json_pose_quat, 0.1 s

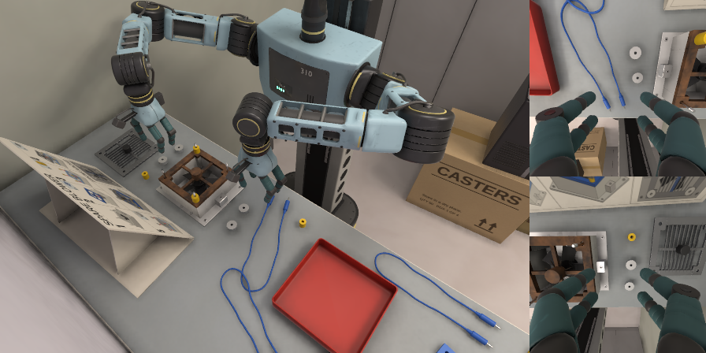R 464 -216 135, 1 0 -100, 0 -100 0, 58, tips 19 -37 131, 19 37 131, -19 36 131, -19 -37 131. L 418 111 139, -1 1 -100, 0 -100 -1, 58, tips 19 37 131, 19 -37 131, -19 -36 131, -19 37 131. Base. Camera 789 454 806, -47 -41 -78, -63 78 -3
{"right": {"position": [0.464, -0.216, 0.135], "rotation": [0.000, -1.000, 0.001, -0.004], "gripper": 0.058, "thumb": [0.019, -0.037, 0.131], "index": [0.019, 0.037, 0.131], "middle": [-0.019, 0.036, 0.131], "ring": [-0.019, -0.037, 0.131]}, "left": {"position": [0.418, 0.111, 0.139], "rotation": [0.005, -1.000, 0.001, 0.004], "gripper": 0.058, "thumb": [0.019, 0.037, 0.131], "index": [0.019, -0.037, 0.131], "middle": [-0.019, -0.036, 0.131], "ring": [-0.019, 0.037, 0.131]}, "base": [0.000, 0.000, 0.000]}

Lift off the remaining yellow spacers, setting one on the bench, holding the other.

{"right": {"position": [0.420, -0.184, 0.138], "rotation": [0.001, -1.000, 0.001, 0.000], "gripper": 0.059, "thumb": [0.019, -0.038, 0.131], "index": [0.019, 0.038, 0.131], "middle": [-0.019, 0.037, 0.131]}, "left": {"position": [0.457, 0.042, 0.139], "rotation": [0.001, -1.000, 0.002, -0.001], "thumb": [0.019, 0.038, 0.131], "middle": [-0.019, -0.037, 0.131]}}
